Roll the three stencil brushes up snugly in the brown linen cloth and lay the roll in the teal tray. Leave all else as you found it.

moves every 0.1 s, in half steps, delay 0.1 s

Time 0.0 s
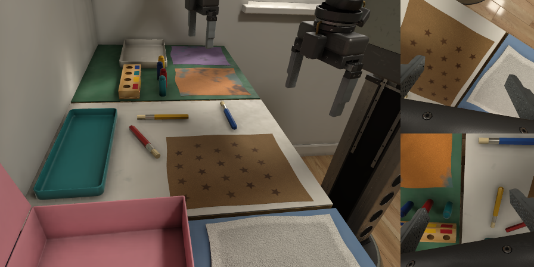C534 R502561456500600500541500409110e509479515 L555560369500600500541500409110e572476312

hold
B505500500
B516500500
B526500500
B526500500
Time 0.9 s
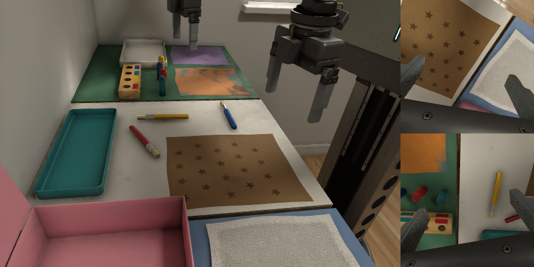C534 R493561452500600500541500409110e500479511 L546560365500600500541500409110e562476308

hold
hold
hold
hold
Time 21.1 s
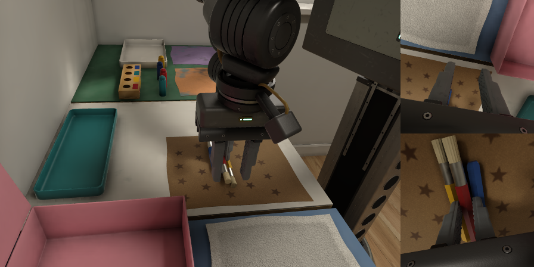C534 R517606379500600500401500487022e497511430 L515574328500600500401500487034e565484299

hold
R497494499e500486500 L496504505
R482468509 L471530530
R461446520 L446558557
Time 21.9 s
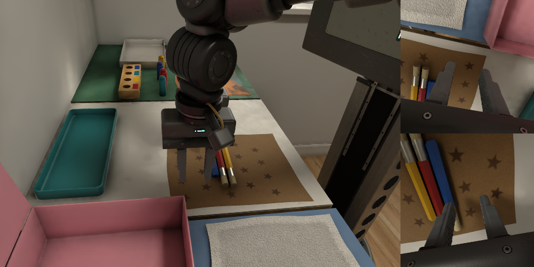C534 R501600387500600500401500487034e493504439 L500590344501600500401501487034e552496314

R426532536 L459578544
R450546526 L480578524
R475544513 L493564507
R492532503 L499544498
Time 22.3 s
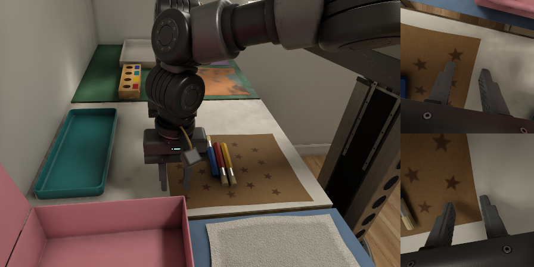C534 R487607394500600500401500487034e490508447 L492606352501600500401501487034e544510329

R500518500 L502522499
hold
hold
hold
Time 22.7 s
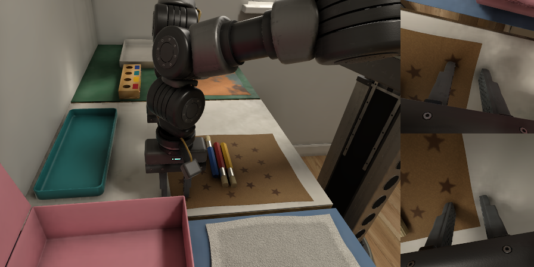C534 R486610394500600500401500487034e490511447 L492610352500600500401500487033e543514330

R502506499500500500466 L499502498500500500466
hold
hold
hold
hold
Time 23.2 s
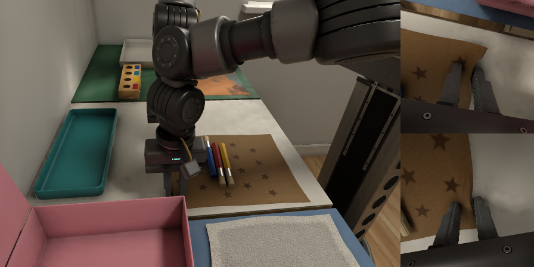C534 R487610394500600500401500487007e490511447 L492610352500600500401500487006e543514330

hold
R498504501
R501496502 L502494499
R503486501 L504484500
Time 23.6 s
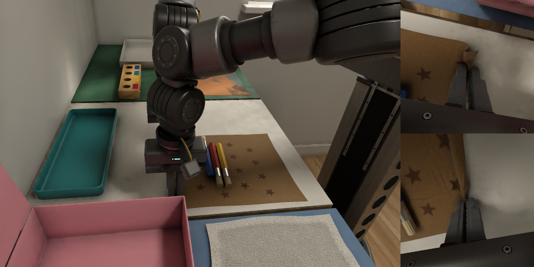C534 R487610394500600500401500487002e490511447 L492610352500600500401500487005e543514330

R506478501 L504476500
R507476503 L506474501
R506484501 L506484501
hold
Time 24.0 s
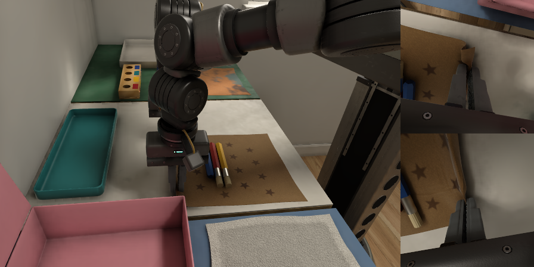C534 R488606394500600500401500487002e490508448 L493606352500600500401500487005e544511328

hold
hold
hold
hold
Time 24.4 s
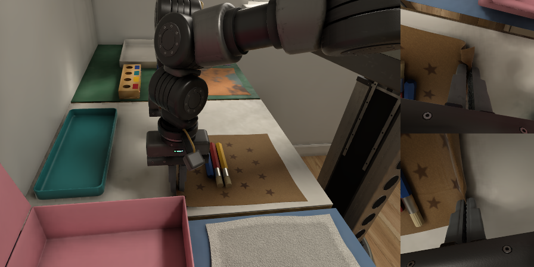C534 R488606394500600500401500487002e490508448 L493606352500600500401500487005e544511328

R517474501 L518474503e507472481
R535450504 L535452504e515452467
R549440507 L548442505
R557450509 L556450507
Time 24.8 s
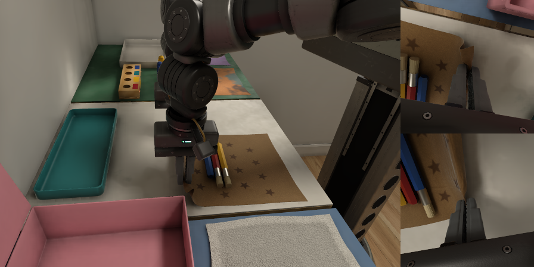C534 R492599395500600500401500487002e490504449 L498599353500600500401500487005e546505324

R562466509 L564464508
R566482508 L566482508
R569500509 L569500509
R569514509e507508477 L569516509
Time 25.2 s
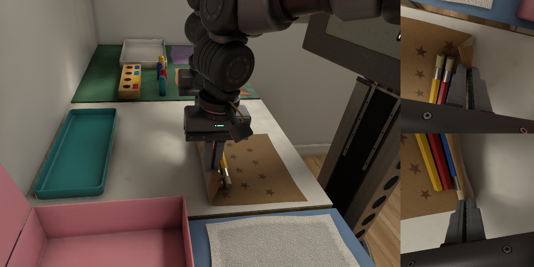C534 R508593397500600500401500487002e490499450 L513593355500600500401500487005e551499313

R565532509e504520476 L564532508
R556546507e505532474 L555544506
R541554505e504542476 L541554505e500532493
R528554504 L528554504
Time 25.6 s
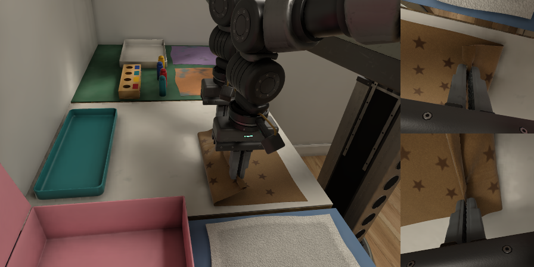C534 R519600398500600500401500487002e491503446 L524600356500600500401500487005e553503310

R514534503 L514532503
L506512501
hold
hold
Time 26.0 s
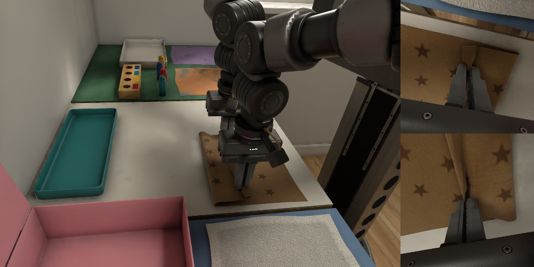C534 R522606399500600500401500487002e491509443 L527606356500600500401500487005e553508309

hold
hold
hold
R500500500500500500532 L500498500500500500529
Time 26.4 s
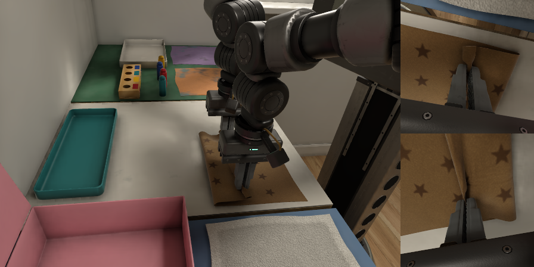C534 R522606399500600500401500487002e491509443 L527606356500600500401500487005e553508309

hold
hold
hold
hold
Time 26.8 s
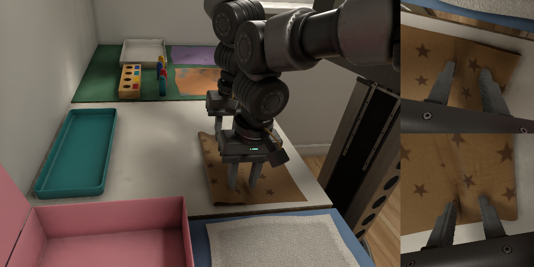C534 R522606399500600500401500487034e491509443 L527606356500600500401500487034e553508309

hold
R513486502 L513488502
R540458504 L539460506
R574452508 L572452510
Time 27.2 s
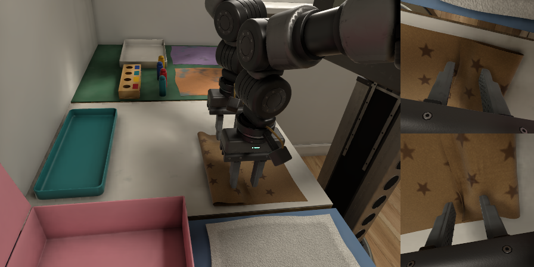C534 R523604399500600500401500487034e491508443 L529604357500600500401500487034e553507309

R604480513 L604478513
R613514515 L614514514
R597538513 L601540510e495530503
R567546510 L571548508e493542507
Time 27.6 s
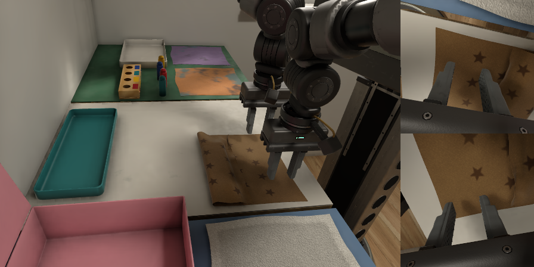C534 R547603402500600500401500487034e498509428 L552603359499600500401499487034e555507305

R534548505502500499500 L535546507e492544510
R508536502 L509536504e495536503
hold
hold
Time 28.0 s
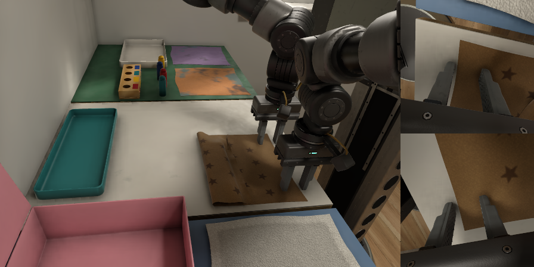C534 R551610402500600500401500487034e501516424 L557610360500600500401500487034e554513306

L499504498
hold
R500504500
R500504500500500500466 L500504500499500498466
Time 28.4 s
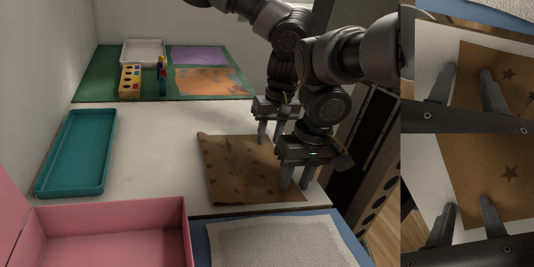C534 R551610402500600500401500487034e501516424 L557610360500600500401500487034e554514306

hold
hold
hold
hold
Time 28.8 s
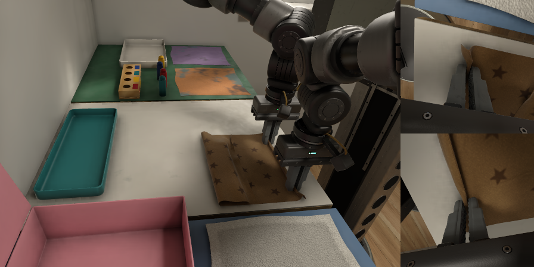C534 R551610402499600500401499487002e501516424 L557610360500600500401500487003e554513306

hold
R497500499 L499500498
R496490500 L496490498
R494480499 L494480499
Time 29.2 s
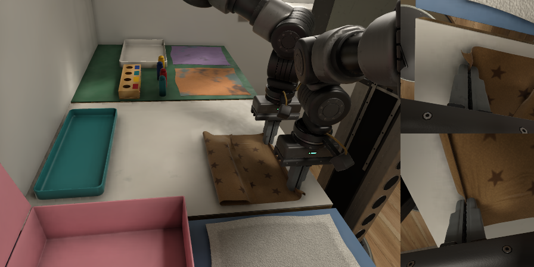C534 R551610402500600500401500487002e501516424 L557610360500600500401500487002e554513306

R496476500 L494476499
R497480502 L497480499
L497490499
hold
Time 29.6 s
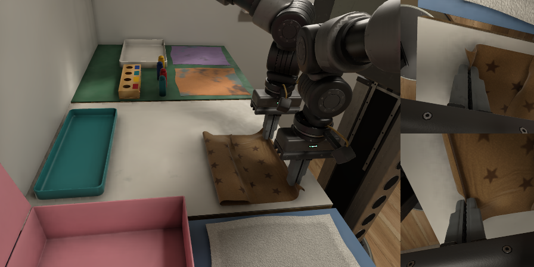C534 R550606402500600500401500487002e500512425 L556606360500600500401500487002e554510306

hold
R500500500
R498498501 L500498500
R485472498 L485470498
R465438496 L466436495
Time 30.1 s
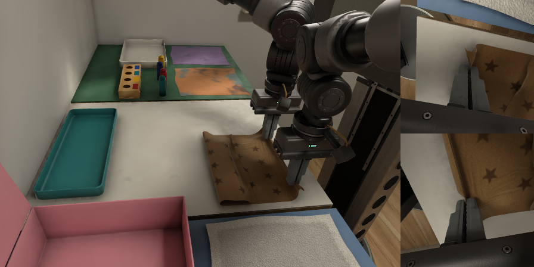C534 R550605402500600500401500487002e500512425 L555606360500600500401500487002e555509306

R450422496e481420549 L449422494
R440426495e482422558 L439424493
R428436490e489420558 L428434490
R421448490e492428559 L420448489
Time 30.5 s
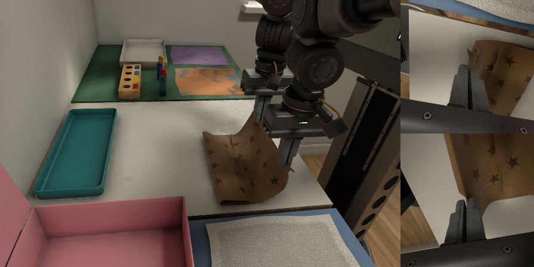C534 R540591401500600500401500487002e496497435 L545591359500600500401500487002e557496305

R413462488 L413462488
R408476489 L408476489
R407496490 L405496488e483494529
R404512489 L404514486
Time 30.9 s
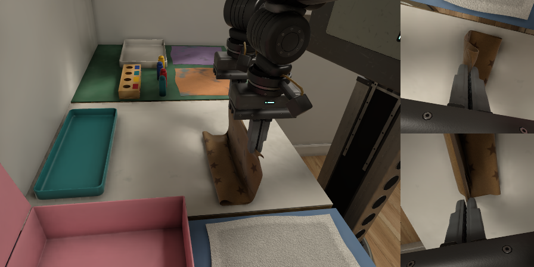C534 R522582398500600500401500487002e494487446 L527582357501600500401501487002e557490308

R411534489 L410534488
R421552490 L418552490
R434562492 L433564490499500503500
R446564493 L448566492
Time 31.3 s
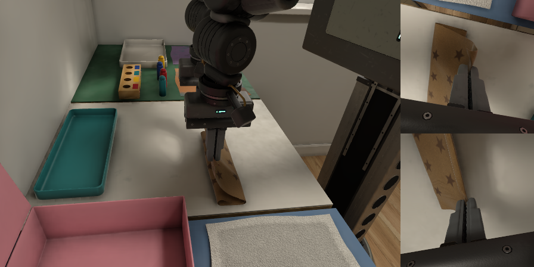C534 R503588396501600500401501487002e492493450 L508588354501600500401501487002e550495317

R466562495 L466562495
R482558497 L481558495
R488554500 L487554498
R490552499 L489552497
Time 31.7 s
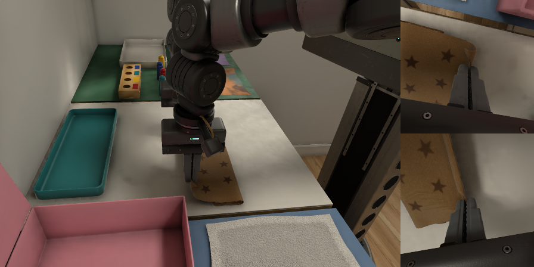C534 R494602395500600500401500487002e490504448 L499602353500600500401500487002e546508323

R493536500 L492536498
hold
L502502499
hold
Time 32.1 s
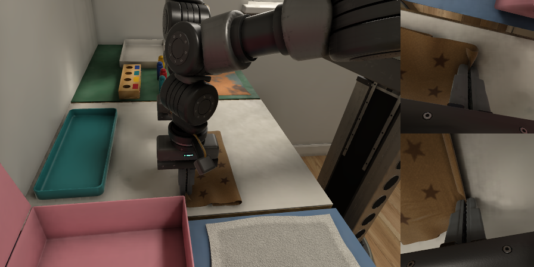C534 R492609395500600500401500487002e490507447 L498608353500600500401500487002e545511325

hold
R500500500500500500540 L500500500500500500538
R500500500500500500540
R500500500500500500540
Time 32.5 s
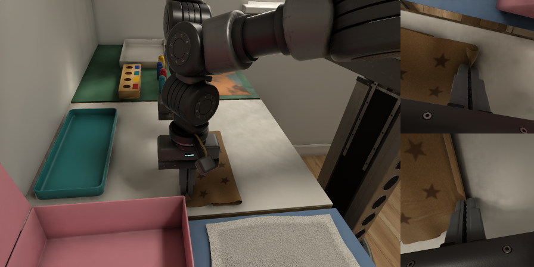C534 R493608395500600500401500487002e490507447 L498608353500600500401500487002e545511325

R502498499500500500540
R502498499500500500540
R500500500500500500540
R500500500500500500530
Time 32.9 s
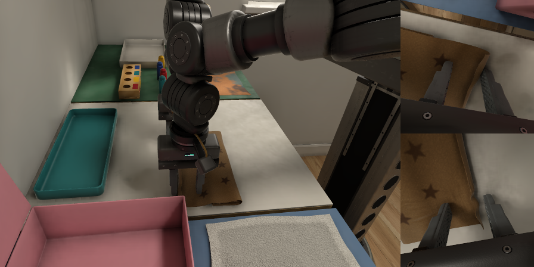C534 R493608395500600500401500487052e490507447 L498608353500600500401500487040e545511325

hold
hold
R508474495 L504474488
R521434485 L507434470e515444472
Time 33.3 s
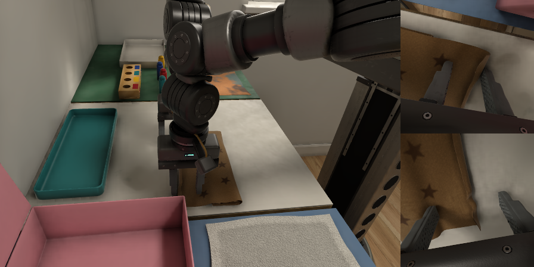C534 R493608395500600500401500487082e490507447 L498608353500600500401500487040e545511325

R543430466 L516410454
R566462447 L533408447
R579492437 L543418440
R579504437 L545426437
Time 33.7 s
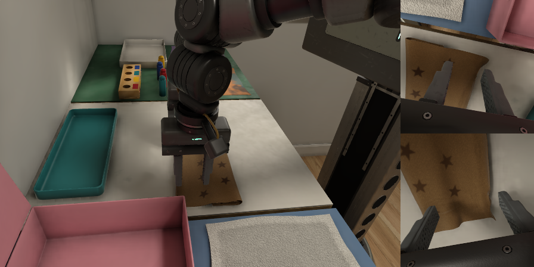C534 R501597388500600500401500487082e493500442 L502592344499600500401499487040e551498315

R566522447 L548426437
R548546463 L552424440
R526558481 L538444455
R508554495 L516476481
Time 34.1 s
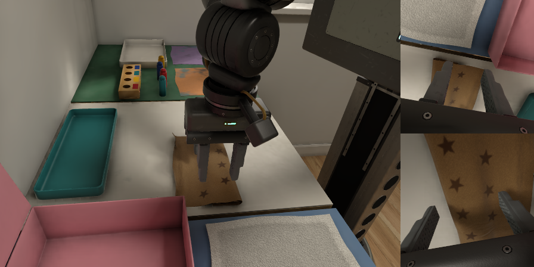C534 R515602377500600500401500487082e498505429 L512576331499600500401499487040e563487301

R498538501
hold
hold
hold
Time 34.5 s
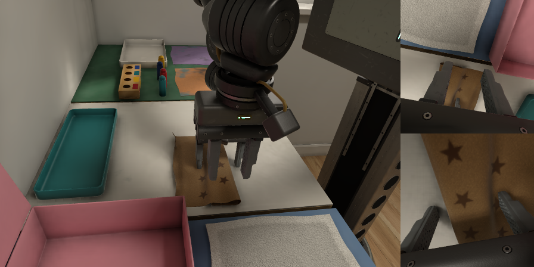C534 R516610376500600500401500487082e499511427 L514573328500600500401500487040e565485299

hold
hold
hold
R500500500500500500460
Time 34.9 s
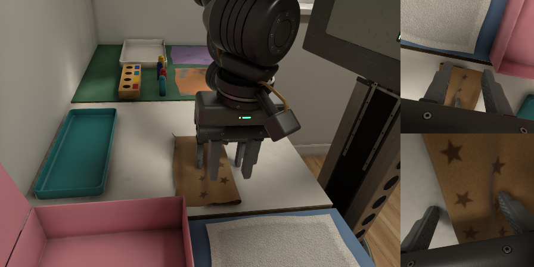C534 R516610376500600500401500487082e499511427 L514573328500600500401500487040e565485299

R500500500500500500460
R500500500500500500460
R500500500500500500460
R500500500500500500490
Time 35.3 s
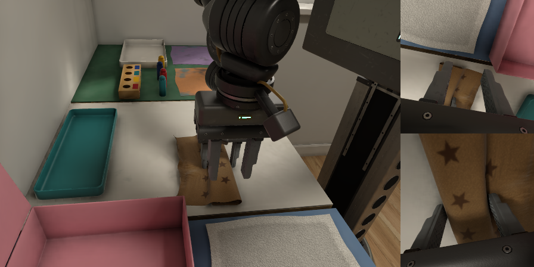C534 R516610376500600500401500487044e499511427 L514573328500600500401500487040e565485299

R500500500500500500464
hold
hold
hold
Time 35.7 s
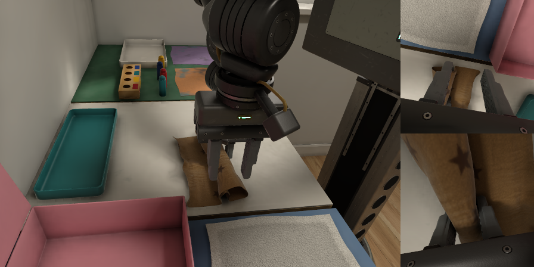C534 R516610376500600500401500487020e499511427 L514573328500600500401500487040e565485299

hold
R500480500
R500444500
R500418500
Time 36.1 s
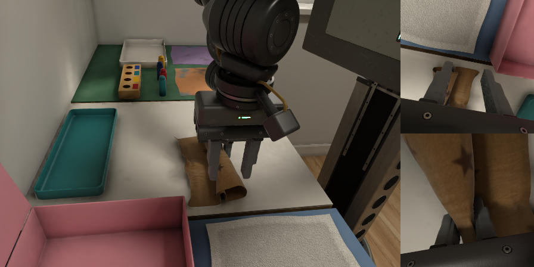C534 R516609376500600500401500487018e499510427 L514573328500600500401500487040e565485299

R501408502
R493410504
R475416506
R452436511
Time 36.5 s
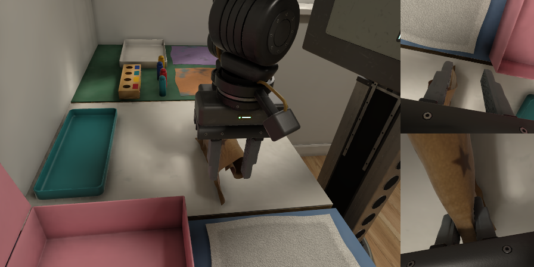C534 R515590376499600500401499487018e499497430 L514573328500600500401500487040e565485299

R425462516499500503500
R407486520500500504500
R401498522500500504500e491490527
R402502521499498506500
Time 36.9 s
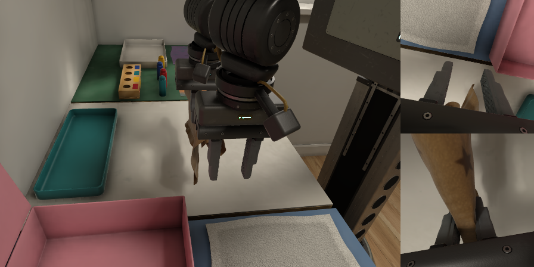C534 R501581380498600500401498487018e497491437 L514573328500600500401500487040e565485299

R402500521499498506500
R402500521499500506500
R402502521499500506500
R402502521499500506500
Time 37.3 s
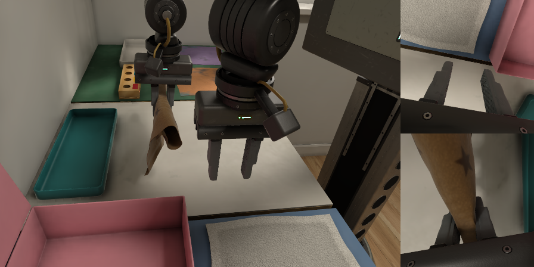C534 R480581384495600499401495486018e495491441 L514573328500600500401500487040e565485299

R402502521500500507500
R402502521
R404502520499498506500
R422500515499498506500
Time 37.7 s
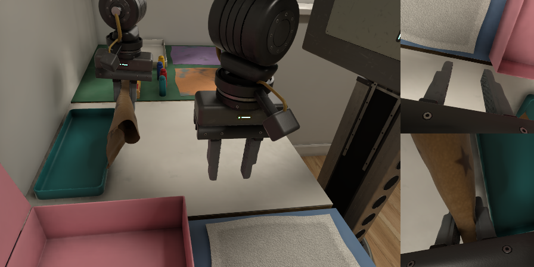C534 R459582388492600499401492486018e495494440 L514573328500600500401500487040e565485299

R463498509
hold
R502498499
hold
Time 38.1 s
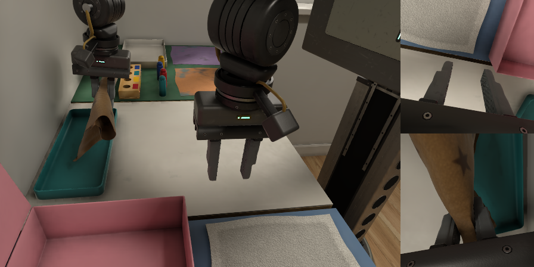C534 R448582391490599498402490485018e495496437 L514573328500600500401500487040e565485299

hold
hold
hold
hold
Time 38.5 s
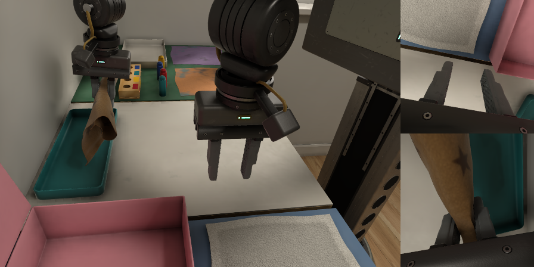C534 R448582390490599498402490485018e496496437 L514573328500600500401500487040e565485299

hold
hold
hold
hold
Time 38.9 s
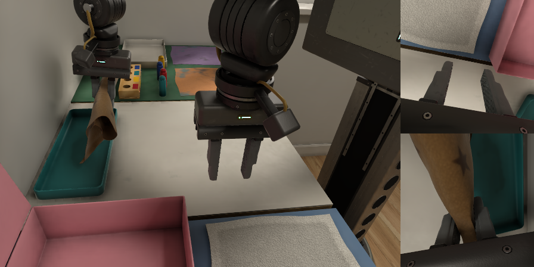C534 R449582390490599498402490485018e496496437 L514573328500600500401500487040e565485299

hold
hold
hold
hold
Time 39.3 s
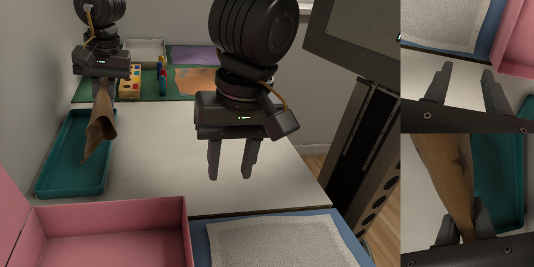C534 R449582390490599498402490485018e496496437 L514573328500600500401500487040e565485299

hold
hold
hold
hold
